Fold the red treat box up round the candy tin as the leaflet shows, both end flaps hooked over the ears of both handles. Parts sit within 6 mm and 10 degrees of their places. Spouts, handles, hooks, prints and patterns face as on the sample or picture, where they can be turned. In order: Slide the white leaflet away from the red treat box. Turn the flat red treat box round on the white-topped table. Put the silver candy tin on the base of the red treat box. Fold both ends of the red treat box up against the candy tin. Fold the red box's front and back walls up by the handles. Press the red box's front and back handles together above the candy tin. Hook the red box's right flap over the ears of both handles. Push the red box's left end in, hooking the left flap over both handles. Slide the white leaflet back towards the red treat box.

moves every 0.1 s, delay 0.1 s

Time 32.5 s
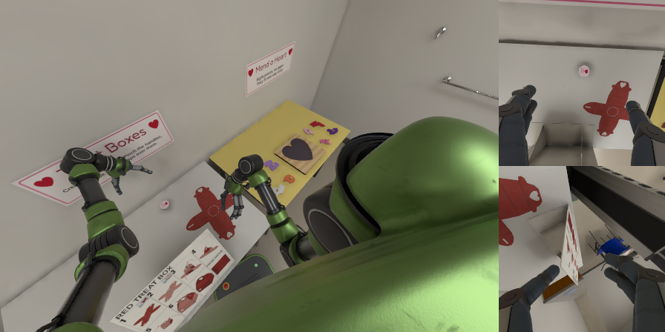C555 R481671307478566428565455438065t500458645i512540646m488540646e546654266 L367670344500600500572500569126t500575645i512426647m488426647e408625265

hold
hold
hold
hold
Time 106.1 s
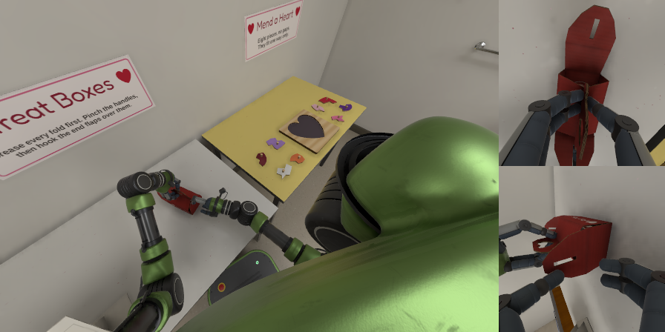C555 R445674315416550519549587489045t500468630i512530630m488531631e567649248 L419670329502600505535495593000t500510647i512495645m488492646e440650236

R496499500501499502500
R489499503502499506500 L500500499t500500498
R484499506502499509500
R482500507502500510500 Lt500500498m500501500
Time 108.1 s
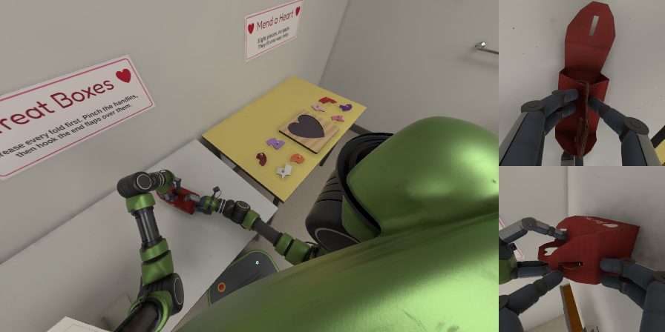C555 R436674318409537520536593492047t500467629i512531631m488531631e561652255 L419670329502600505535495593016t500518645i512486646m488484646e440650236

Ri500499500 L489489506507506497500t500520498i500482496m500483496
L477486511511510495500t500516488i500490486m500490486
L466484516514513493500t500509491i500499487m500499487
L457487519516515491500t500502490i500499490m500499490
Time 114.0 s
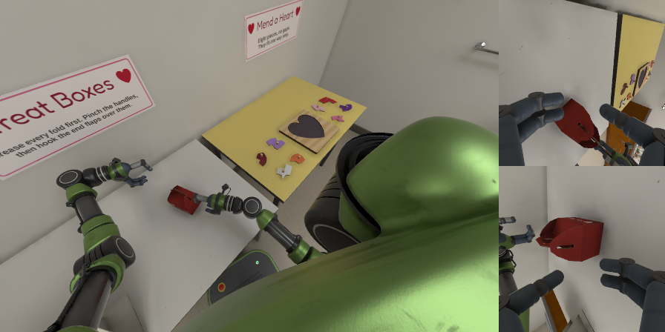C555 R452667313423562517560579488046t500468629i512531631m488531631e570648244 L388660347557574536563433540046t500532630i512469631m488469631e405629257

R500483499e498484501 L501483499e500482501
R500477499e498478501 L501477499e500477501
R500472499e498475501 L501471499e500474501
R501466499e498473500 L501466500e500472501
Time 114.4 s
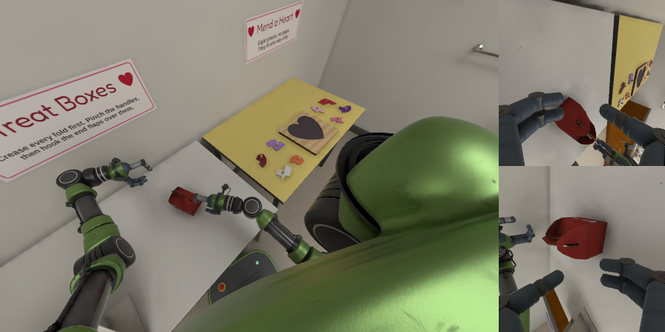C555 R452667313423562516560579488046t500468629i512531631m488531631e570648244 L388660347557574536563433540046t500532630i512469631m488469631e405629257

R501467499e498473500 L501467500e499471501
R501469500e498473500 L501469499e499471501
R501471500e498473500 L501470499e500471501
R501472500e498473500 L501472499e500471501
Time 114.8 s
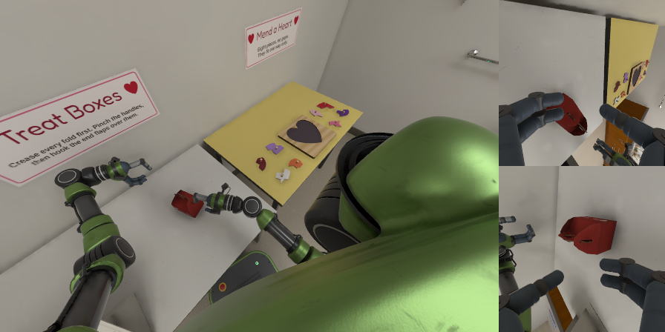C555 R452666313423562516560579488046t500468629i512531631m488531631e570647244 L388658347557574536563433540046t500532630i512469631m488469631e405628257

R501472499e499473500 L501471499e500471501
R501473499e499473501 L501473499e500471501
R501472499e499473501 L501471499e500471501
R501473499e498473501 L501472499e499471501
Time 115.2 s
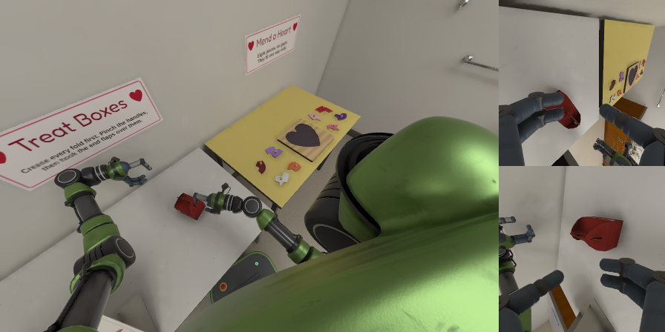C555 R452666313423562517560579488046t500468629i512531631m488531631e570648244 L389658347557574536563433540046t500532630i512469631m488469631e405629257

R501472499e498473501 L501471499e499471501
R501472499e498473501 L501472499e499471501
R500471499e498473501 L501471499e499471501
R500471499e498473501 L501471499e499471501
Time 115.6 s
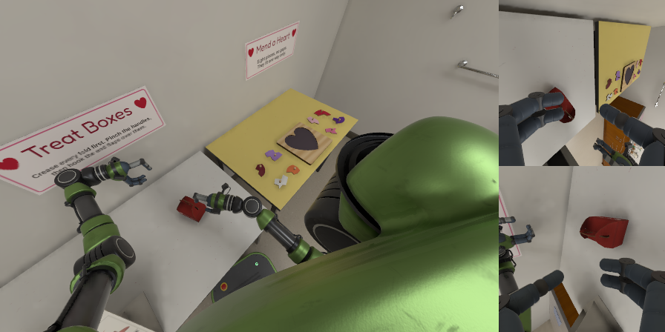C555 R452666313423562516560579488046t500468629i512531631m488531631e570647244 L389658347557574536563433540046t500532630i512469631m488469631e405628257

R501472499e498473501 L501472499e499471501
R501473499e498473500 L501472500e499471501
R501473499e498473500 L501473500e499471501
R501473499e498473501 L501472500e499471501
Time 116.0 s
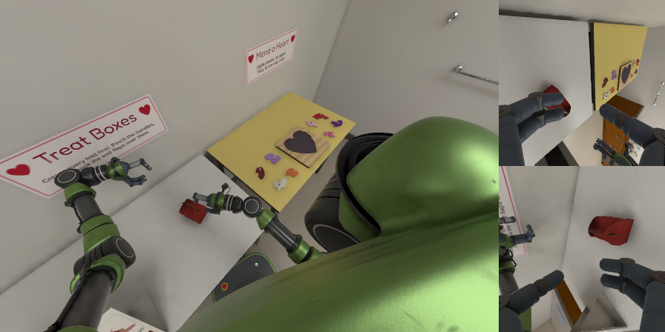C555 R452666313423562516560579488046t500468629i512531631m488531631e570648244 L389658347557574536563433540046t500532630i512469631m488469631e405629257

R501472499e498473501 L501472499e499472501
R501472499e498473501 L501471499e499472501
R501473499e498473501 L501472499e499472500
R501473499e498473501 L501473499e499472501
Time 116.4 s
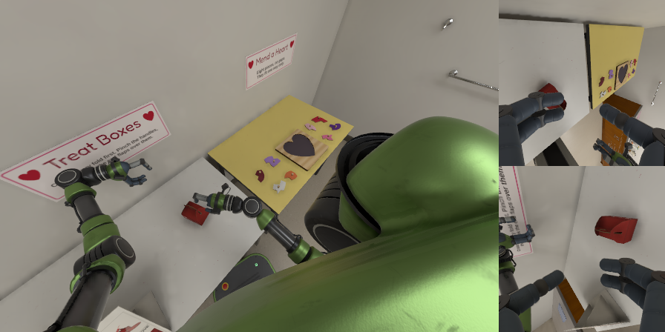C555 R452666313423562516560579488046t500468629i512531631m488531631e570648244 L389658347557574536563433540046t500532630i512469631m488469631e405629257

R501476500e498473501 L501476499e499472501
R501480500e498475501 L501480499e499473501
R501486499e498481501 L501485499e499480501
hold
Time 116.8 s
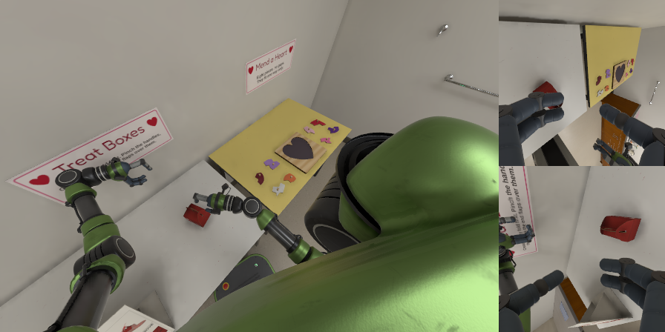C555 R452666313423562516560579488046t500468629i512531631m488531631e570647244 L389659347557574536563433540046t500532630i512469631m488469631e405628257

R501496499
hold
hold
R498501500506498498500
R496504500513497496500
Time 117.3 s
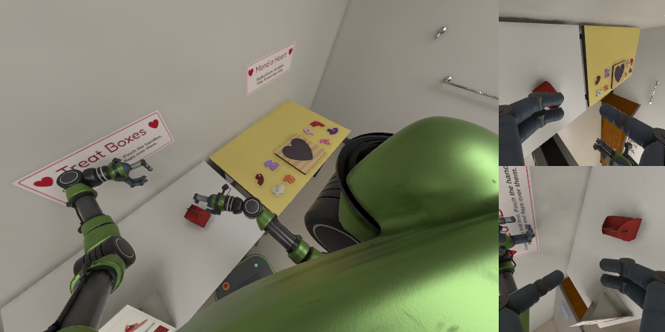C555 R452668313423562517560579488046t500468629i512531631m488531631e570648244 L389660347557574536563433540046t500532630i512469631m488469631e405629257

R492507500522495493500
R490509500528494491500
R488509500533493490500
R487508500535492489500
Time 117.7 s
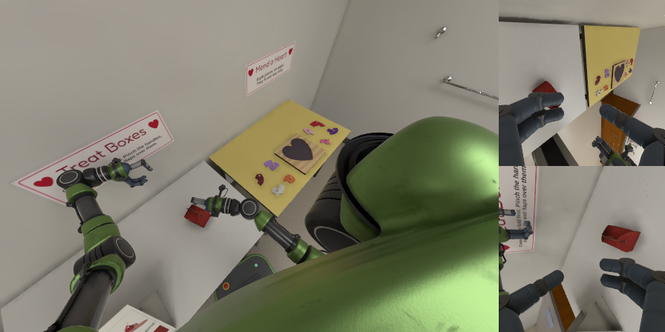C555 R450670314426562525566575506046t500468629i512531631m488531631e570648246 L389660347557574536563433540046t500532630i512469631m488469631e405629257

R486507499535491490500
R485505498535490490500
R484504496535490491500
R483502495535490492500
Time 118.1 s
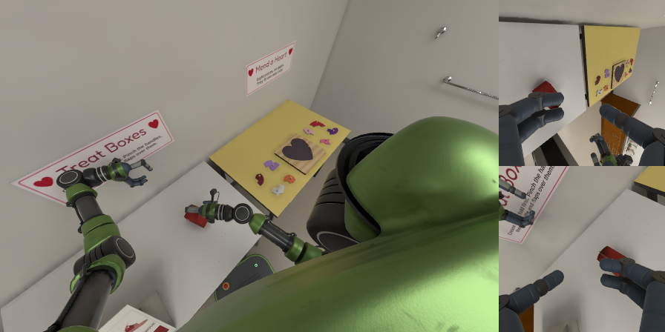C555 R445672314430558542571558538046t500468629i512531631m488531631e570649251 L389660347557574536563433540046t500532630i512469631m488469631e406629257

R483501493535489493500
R482500492535488494500
R481499491535488494500
R480499489535487494500
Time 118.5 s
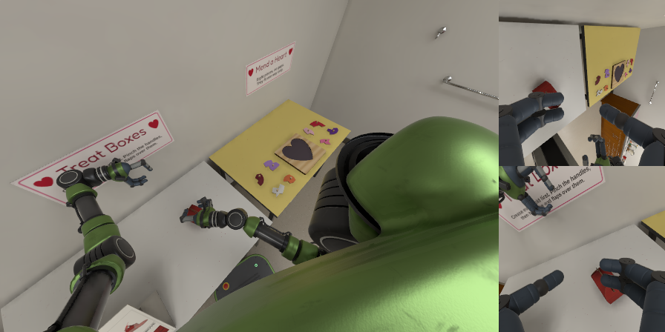C555 R440673313429547553570535562046t500468629i512531631m488531631e569650255 L389660347557574536563433540046t500532630i512469631m488469631e406629257

R480498487535487495500
R480498485535486496500
R479497483535486496500
R480498481535485496500 L501499499
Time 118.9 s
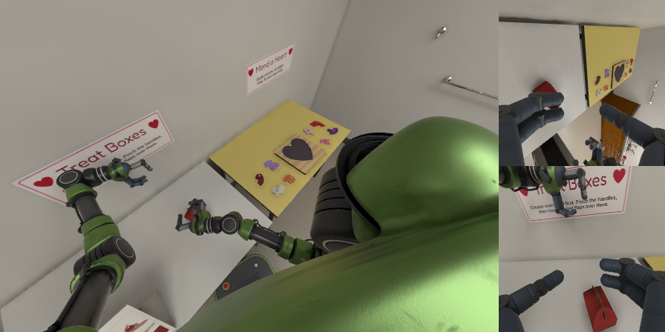C555 R434672310424529558561502579046t500468629i512531631m488531631e566651258 L389660347557574536563433540046t500532630i512469631m488469631e406629257

R479497479534485497500
R479498478534484498500
R479498476534484498500
R480499474534483498500
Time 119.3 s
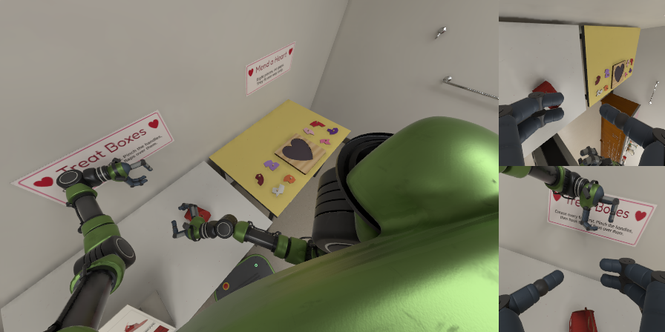C555 R426671304416510553547468582046t500468629i512531631m488531631e563652260 L389660347557574536563433540046t500532630i512469631m488469631e406629257

R481499472534483499500
R482500470533482499500
R482502469533482500500
R482502467533481500500
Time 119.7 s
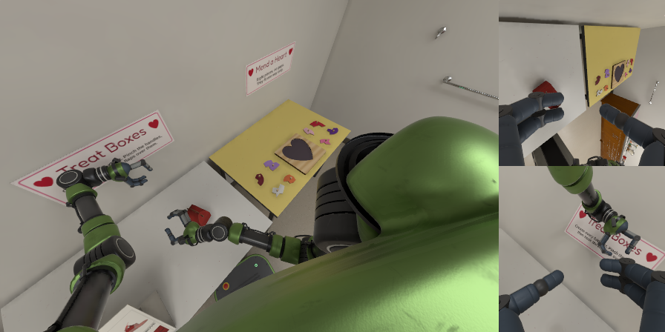C555 R419671294406493534530434569046t500468629i512531631m488531631e559653263 L389660347557574536563433540046t500532630i512469631m488469631e406629257

R483504466533481500500
R485504466532481500500
R486506465532480500500
R487507464532479501500
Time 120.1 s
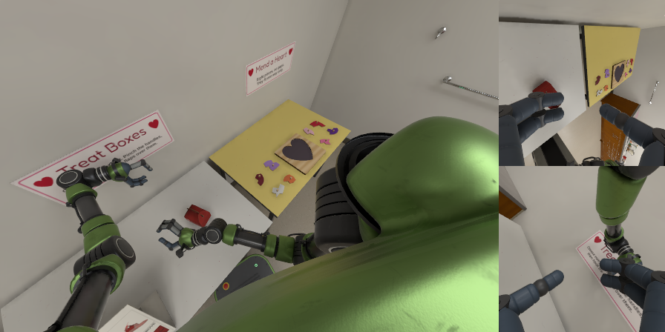C555 R413672285402485513519415549046t500468629i512531631m488531631e554654264 L389660347557574536563433540046t500532630i512469631m488469631e406629257

R489509464532479501500
R490510464531479502500
R492511464531478502500
R492512464530478502500
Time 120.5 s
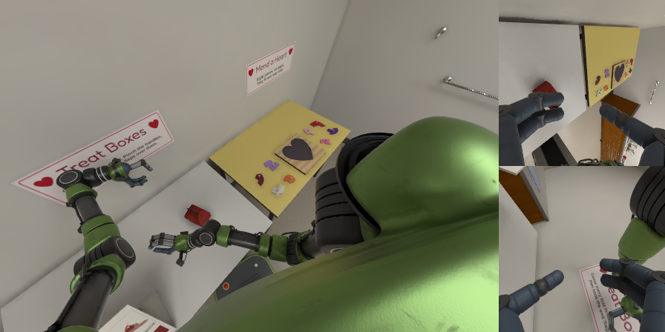C555 R408675271403485482512402516046t500468629i512531631m488531631e549654266 L389660347557574536563433540046t500532630i512469631m488469631e406629257

R494513464530477502500
R495514465530477502500
R497516466530477502500
R498516467530476502500
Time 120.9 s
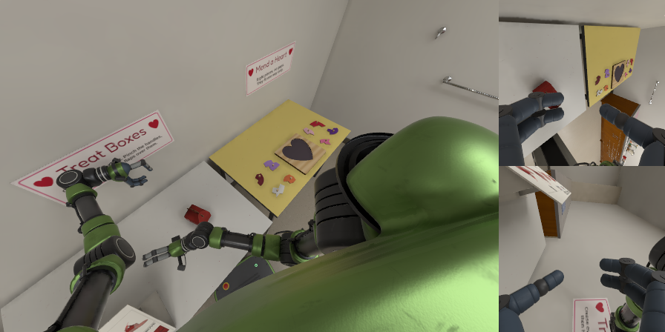C555 R406679259411494454515402485046t500468629i512531631m488531631e543654267 L389660347557574536563433540046t500532630i512469631m488469631e406629257

R500517468529476502500
R500517470529475502500
R502519471528475502500
R502519472528475503500
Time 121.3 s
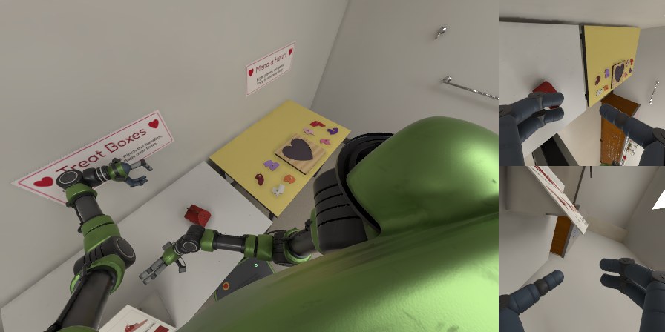C555 R406685248427510433524412460046t500468629i512531631m488531631e536654268 L389660347557574536563433540046t500532630i512469631m488469631e406629257

R504519474528475503500
R504519476528474503500
R504519479527474502500
R505519479527474502500
